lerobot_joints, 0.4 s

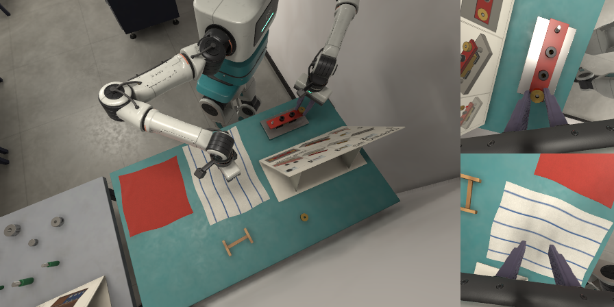R joints 69 117 -73 124 -83 84 -54, 235 -506 967, 0 0 -100, -88 48 0, 51. L joints 101 -6 -106 83 -76 75 162, 392 -96 927, -1 0 -100, -97 24 1, 29. Torso joints 383. Base. Camera 370 -685 1758, -18 30 -94, 89 46 -2
{"right_j1.pos": 69.4, "right_j2.pos": 117.1, "right_j3.pos": -73.0, "right_j4.pos": 123.8, "right_j5.pos": -83.2, "right_j6.pos": 83.6, "right_j7.pos": -53.7, "right_grip.pos": 40, "left_j1.pos": 100.9, "left_j2.pos": -5.5, "left_j3.pos": -105.9, "left_j4.pos": 83.4, "left_j5.pos": -76.5, "left_j6.pos": 74.9, "left_j7.pos": 161.8, "left_grip.pos": 23, "t1.pos": 383.1, "forward.pos": 0.0, "left.pos": 0.0, "turn_left.pos": 0.0}

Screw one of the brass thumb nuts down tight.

{"right_j1.pos": 69.4, "right_j2.pos": 117.0, "right_j3.pos": -72.9, "right_j4.pos": 123.7, "right_j5.pos": -83.2, "right_j6.pos": 83.6, "right_j7.pos": -53.7, "right_grip.pos": 40, "left_j1.pos": 99.9, "left_j2.pos": -5.3, "left_j3.pos": -104.8, "left_j4.pos": 83.2, "left_j5.pos": -77.7, "left_j6.pos": 75.9, "left_j7.pos": 144.6, "left_grip.pos": 0, "t1.pos": 383.1, "forward.pos": 0.0, "left.pos": 0.0, "turn_left.pos": 0.0}
